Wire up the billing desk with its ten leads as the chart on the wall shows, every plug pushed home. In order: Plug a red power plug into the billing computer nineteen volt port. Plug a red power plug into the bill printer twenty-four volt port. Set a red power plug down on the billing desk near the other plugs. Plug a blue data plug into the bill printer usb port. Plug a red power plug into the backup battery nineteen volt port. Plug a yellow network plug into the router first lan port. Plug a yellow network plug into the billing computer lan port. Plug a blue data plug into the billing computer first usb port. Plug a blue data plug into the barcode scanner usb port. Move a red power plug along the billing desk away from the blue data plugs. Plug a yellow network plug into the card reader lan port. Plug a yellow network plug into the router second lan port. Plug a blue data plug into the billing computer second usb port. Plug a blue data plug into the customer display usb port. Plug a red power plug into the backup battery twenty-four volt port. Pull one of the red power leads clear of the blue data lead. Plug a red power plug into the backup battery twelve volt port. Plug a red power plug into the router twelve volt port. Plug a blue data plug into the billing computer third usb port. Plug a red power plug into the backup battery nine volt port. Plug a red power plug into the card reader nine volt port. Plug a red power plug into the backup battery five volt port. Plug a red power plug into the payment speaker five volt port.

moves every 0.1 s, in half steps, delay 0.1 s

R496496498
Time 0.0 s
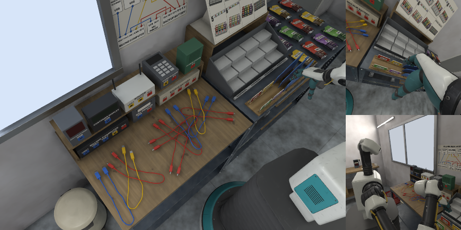C560 R657720422500600500456500590096t515488623i521606624m504606625r487607622l472604602e735710387

Rm500498500
Ri498500500m500481499r500489501l500498501
Ri496500500m500456485r500458494l502476507
Ri495500500m502444462r502436467l506446496
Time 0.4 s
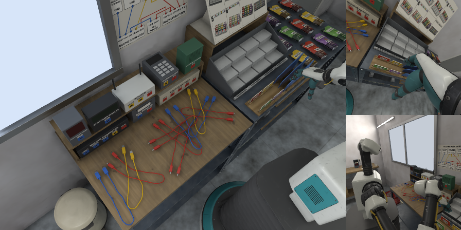C560 R657720422500600500456500590092t515488623i519606624m504585623r487591622l472598605e735710387

Rm502458456r503448447l507438468
Ri498500500m502481468r502475456l504461454
Rl502488462
Rm500499493
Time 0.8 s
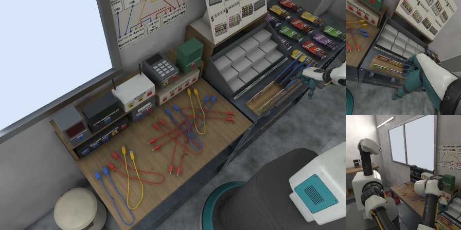C560 R657720422500600500456500590072t515488623i516605624m506544579r490539571l478538565e735710387

Rm500500495r500501495l501501494
Rl500500498 B500502503
B500507512
B500514523
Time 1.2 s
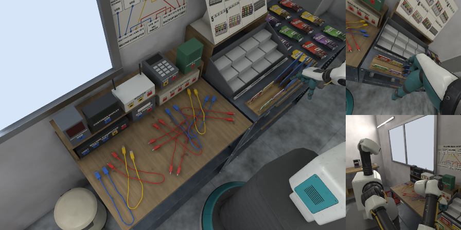C560 R655720422500600500455500589072t515488623i516605624m506544574r490540567l479539560e732710388

R492496497 B500521535
B499528546
B498534556
B498539564
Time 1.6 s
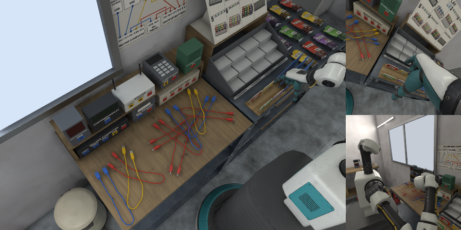C560 R634720418500600500445500584072t515488623i516605624m506544574r490540566l478539560e718711392

B498543571
B498546576
B497547579
B497548581
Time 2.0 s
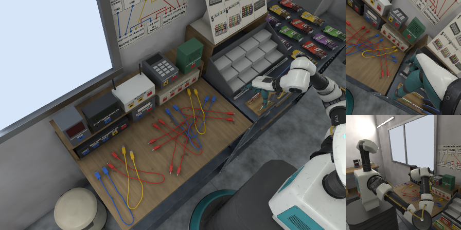C560 R595720405500600500429500570072t515488623i516605624m506544574r490540566l478539560e685711397

B497547579
B497546577
B497543571
B498539564
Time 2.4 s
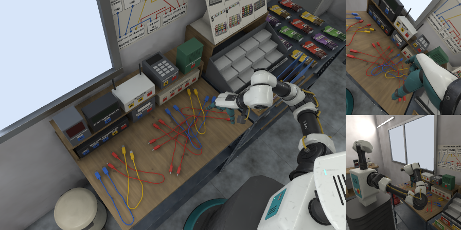C560 R557720381500600500415500552072t515488623i516605624m506544574r490540566l478539560e647710394

B499535557
B499528547
B499522538
B500515526
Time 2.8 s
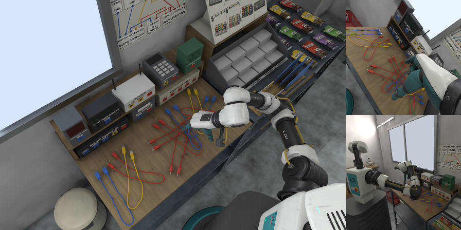C560 R533720358500600500407500537072t515488623i516605624m506544574r490540566l478539560e616709385

B500509514
hold
hold
hold
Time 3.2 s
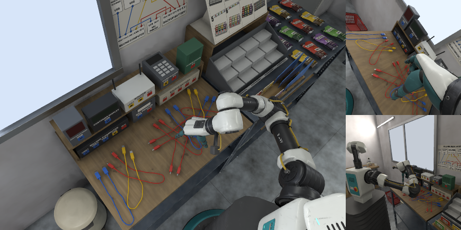C560 R530720355500600500406500534072t515488623i516605624m506544574r490540566l478539560e612709383

hold
hold
R496500478492494501500t500505501i500495501
R494504464484490500500t500512501i500489501
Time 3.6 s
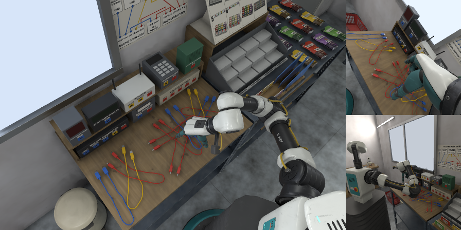C560 R530720354500600498406501533070t515489623i516604624m506544574r490540566l478539560e611710383

R495506446472484501500t500512501i500487501
R494504434466480503500t500513500i500487500
R494500422458478504500t500512500i500487500
R496494414450476505500t500513500i500487500
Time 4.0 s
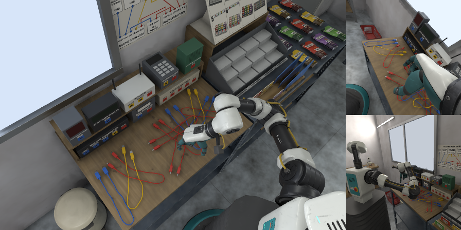C560 R529721343500598480403505522049t515503624i516589625m506544574r490540566l478539560e611713382

R498484416446478505500t500513500i500487500
R498476422444482505500t500512500i500488500
R497466430444486505500t500510500i500488500
R498460438444488505500t500509500i500496500
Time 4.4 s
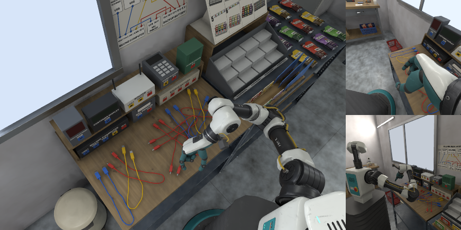C560 R529718326503584445400507505025t515518624i516573625m506543574r490540566l478539560e612719379

R497454448444492505500t500508500i499496500
R496450458442494504500t500503500i499497500
R495446468442496504500t500499500i499500500
R492446479442500504500t500507498i501492498m500500499r500500499l501500499
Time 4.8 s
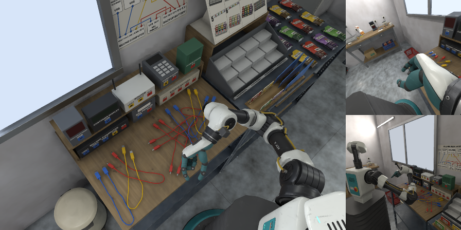C560 R529706314505552415400504497016t515525624i515568625m506543574r490540566l478539560e612727375

R489444491442504502500t500501500i500499500m500500501l501500500
R488446501444504502500t500508498i501492498m500500499r500500499l500500499
R485448514442506500500t501512497i502488497m500500497r500500497l500500498
R480452524441508498500t500499500i500501500m500500501r500500501l500500501
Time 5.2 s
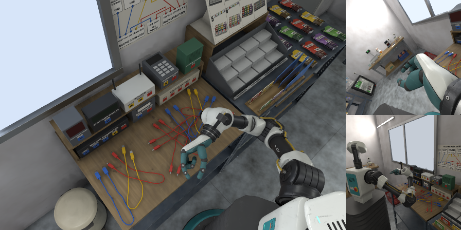C560 R527695314502519402400502498008t515530623i516563624m506543573r490540566l479539559e614730372

R479458534443512496500t500494502i499506502m500500502r500500501
R476462545443514496500
R475472553445514493500
R474480559445514491500
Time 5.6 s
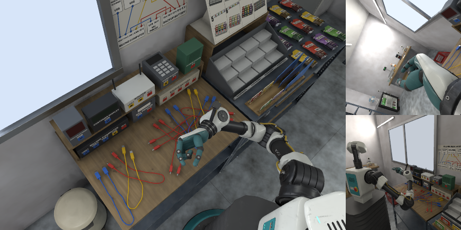C560 R522686322494479402400506505012t515528624i516566625m506543575r490540566l479539560e617736367

R472490567445516489500
R473500571447518489500
R473512577448520487500
R476522579448520485500
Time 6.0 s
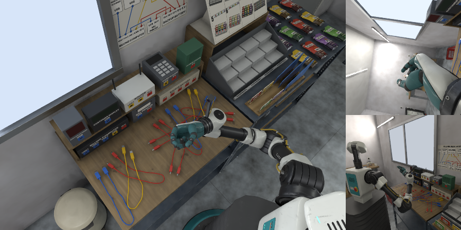C560 R516683337480446418402517512013t515527625i516566625m506543575r490540566l479539560e620740362

R476532579450520483500
R477542577450518483500
R481546572454516484500
R484548564460516484500
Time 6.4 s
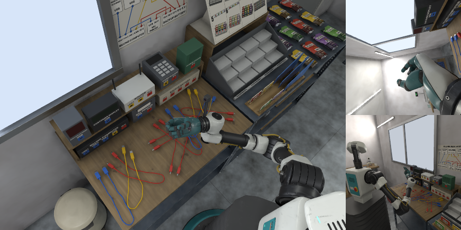C560 R511691357462423448408535516013t515527625i516566625m506543575r490540566l479539560e624745356

R489546551468514485500
R492542541473512487500
R495532531479508490500
R496522520485506493500
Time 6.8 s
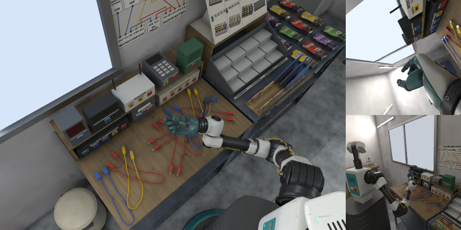C560 R508700368451419468413547515013t515527625i516566625m506543575r490540566l479539560e627746353

R497512510
R496504502496502498500
hold
R498496496500500500500
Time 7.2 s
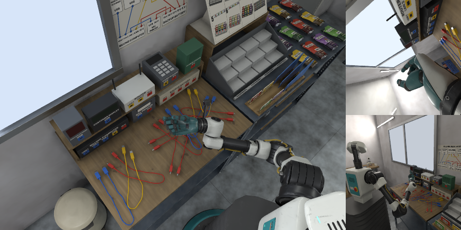C560 R508702369449419472414549514013t515527625i516566625m506543575r490540566l479539560e627747352

R500496496
hold
hold
R498498498
R495498509492500497500
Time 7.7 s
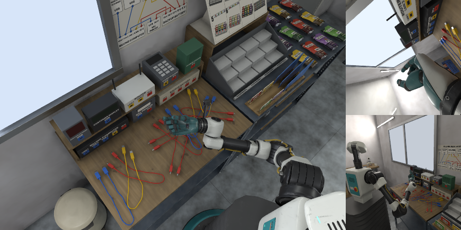C560 R508702369449419472414549514013t515527625i516566625m506543575r490540566l479539560e627746352

R489498527477502494500
R483502548459504490500
R478510566442504486500
R475520577428504483500
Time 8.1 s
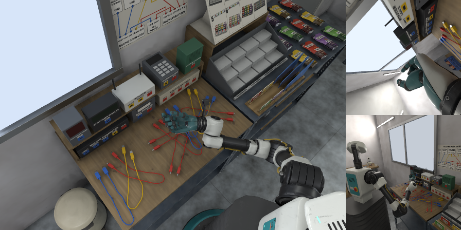C560 R506703377444418489417555505013t515527625i516566625m506543575r490540566l479539560e626746354

R474534581416506480500
R471548575407506479500
R472562565401504476500
R474570547401502476500
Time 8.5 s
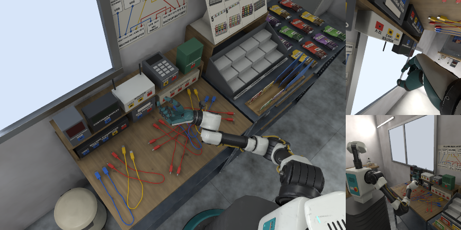C560 R500712396434435537425560472013t515527625i516566625m506543575r490540566l479539560e623744357

R479574528403500473500
R483572510409500475500
R489566495419500474500
R494554484431500477500
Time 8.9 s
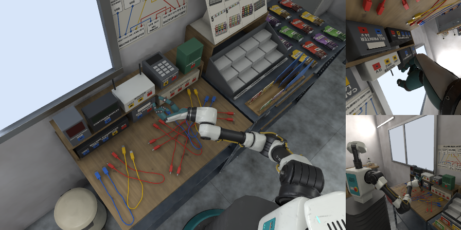C560 R496729402426483565435541436013t515527625i516566625m506543575r490540566l479539560e619742360

R498540480446500481500
R500528482462500486500
R501514488479498490500
R501504492
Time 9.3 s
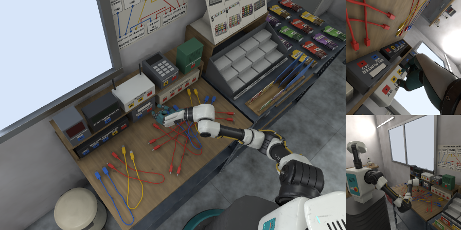C560 R495739399426516565439525425013t515527625i516566625m506543575r490540566l479539560e618741362

hold
R500496498500500500500
hold
R500496498
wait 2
R499494494
hold
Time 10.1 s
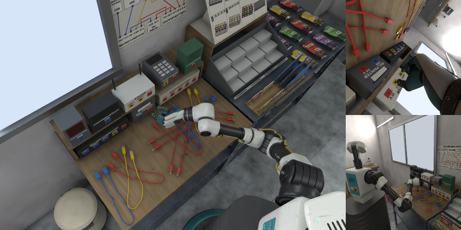C560 R495740399426518564440524424013t515527625i516566625m506543575r490540566l479539560e618741362

R500494496
hold
hold
R504508502494502497500
R509522505487504493500
